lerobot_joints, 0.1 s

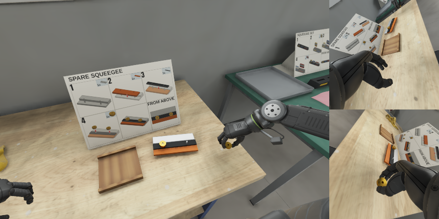R joints 94 100 -113 114 116 -52 -65, 351 -376 926, 0 0 -100, 44 90 0, 20, tips 12 22 105, 20 54 106, 5 55 105, -8 35 48, -18 34 43. L joints 119 100 -121 138 96 -57 -19, 342 269 1011, 0 0 -100, -57 82 0, 34, tips 12 -16 104, 20 -62 105, 5 -62 105, -8 -34 56, -18 -33 50. Torso joints 747. Base. Head -20 43. Camera 128 -29 1423, 69 -25 -68, -34 -94 0
{"right_j1.pos": 94.2, "right_j2.pos": 99.6, "right_j3.pos": -113.5, "right_j4.pos": 114.2, "right_j5.pos": 115.9, "right_j6.pos": -51.6, "right_j7.pos": -65.0, "right_grip.pos": 25, "right_thumb_x.pos": 12.2, "right_thumb_y.pos": 21.8, "right_thumb_z.pos": 104.6, "right_index_x.pos": 20.1, "right_index_y.pos": 54.1, "right_index_z.pos": 105.7, "right_middle_x.pos": 4.8, "right_middle_y.pos": 55.4, "right_middle_z.pos": 104.7, "right_ring_x.pos": -8.0, "right_ring_y.pos": 34.7, "right_ring_z.pos": 48.2, "right_little_x.pos": -17.8, "right_little_y.pos": 34.0, "right_little_z.pos": 43.4, "left_j1.pos": 119.0, "left_j2.pos": 100.2, "left_j3.pos": -120.9, "left_j4.pos": 137.9, "left_j5.pos": 96.4, "left_j6.pos": -56.7, "left_j7.pos": -19.3, "left_grip.pos": 42, "left_thumb_x.pos": 12.4, "left_thumb_y.pos": -16.2, "left_thumb_z.pos": 104.3, "left_index_x.pos": 20.0, "left_index_y.pos": -62.4, "left_index_z.pos": 105.4, "left_middle_x.pos": 5.4, "left_middle_y.pos": -62.3, "left_middle_z.pos": 105.1, "left_ring_x.pos": -8.2, "left_ring_y.pos": -34.0, "left_ring_z.pos": 55.5, "left_little_x.pos": -17.7, "left_little_y.pos": -33.2, "left_little_z.pos": 49.9, "t1.pos": 746.9, "forward.pos": 0.0, "left.pos": 0.0, "turn_left.pos": 0.0, "pan.pos": -20.2, "tilt.pos": 43.0}

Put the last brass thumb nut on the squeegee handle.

{"right_j1.pos": 94.9, "right_j2.pos": 90.7, "right_j3.pos": -111.9, "right_j4.pos": 109.7, "right_j5.pos": 121.6, "right_j6.pos": -62.7, "right_j7.pos": -77.6, "right_grip.pos": 7, "right_thumb_x.pos": 13.9, "right_thumb_y.pos": 34.3, "right_thumb_z.pos": 101.6, "right_index_x.pos": 18.7, "right_index_y.pos": 46.5, "right_index_z.pos": 103.6, "right_middle_x.pos": 4.8, "right_middle_y.pos": 50.9, "right_middle_z.pos": 103.1, "right_ring_x.pos": -9.0, "right_ring_y.pos": 35.5, "right_ring_z.pos": 47.3, "right_little_x.pos": -17.8, "right_little_y.pos": 34.9, "right_little_z.pos": 42.4, "left_j1.pos": 119.0, "left_j2.pos": 100.2, "left_j3.pos": -120.9, "left_j4.pos": 137.9, "left_j5.pos": 96.5, "left_j6.pos": -56.7, "left_j7.pos": -19.4, "left_grip.pos": 42, "left_thumb_x.pos": 12.5, "left_thumb_y.pos": -16.2, "left_thumb_z.pos": 104.4, "left_index_x.pos": 20.0, "left_index_y.pos": -61.7, "left_index_z.pos": 105.4, "left_middle_x.pos": 5.5, "left_middle_y.pos": -62.4, "left_middle_z.pos": 105.2, "left_ring_x.pos": -8.2, "left_ring_y.pos": -33.6, "left_ring_z.pos": 55.2, "left_little_x.pos": -18.3, "left_little_y.pos": -33.3, "left_little_z.pos": 49.1, "t1.pos": 746.9, "forward.pos": -0.1, "left.pos": 0.0, "turn_left.pos": 0.0, "pan.pos": -20.1, "tilt.pos": 43.0}
